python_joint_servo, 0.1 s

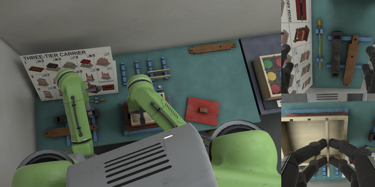R joints -37 -57 94 73 56 -141 3, 310 -17 231, 0 3 -100, 1 100 3, 0, tips 18 -8 146, 18 8 146, -18 8 146, -18 -8 146. L joints 2 -33 60 86 60 -148 58, 391 210 173, 0 0 -100, -100 0 0, 126, tips 18 74 147, 18 -74 147, -18 -74 147, -18 74 147. Torso joints 830. Base. Camera 94 4 1235, 26 -3 -96, -15 -99 -1
right.servo_j([-0.647, -0.989, 1.634, 1.279, 0.979, -2.463, 0.048])
right.gripper.move(0.000)
right.move_thumb(0.018, -0.008, 0.146)
right.move_index(0.018, 0.008, 0.146)
right.move_middle(-0.018, 0.008, 0.146)
right.move_ring(-0.018, -0.008, 0.146)
left.servo_j([0.038, -0.581, 1.041, 1.505, 1.042, -2.575, 1.008])
left.gripper.move(0.126)
left.move_thumb(0.018, 0.074, 0.147)
left.move_index(0.018, -0.074, 0.147)
left.move_middle(-0.018, -0.074, 0.147)
left.move_ring(-0.018, 0.074, 0.147)
torso.move(0.830)
base.move(0.000, 0.000, 0.000)

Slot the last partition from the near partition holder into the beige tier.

right.servo_j([-0.648, -0.985, 1.630, 1.277, 0.978, -2.461, 0.046])
right.move_thumb(0.018, 0.002, 0.142)
right.move_index(0.018, -0.006, 0.140)
right.move_middle(-0.018, -0.007, 0.139)
right.move_ring(-0.018, 0.007, 0.139)
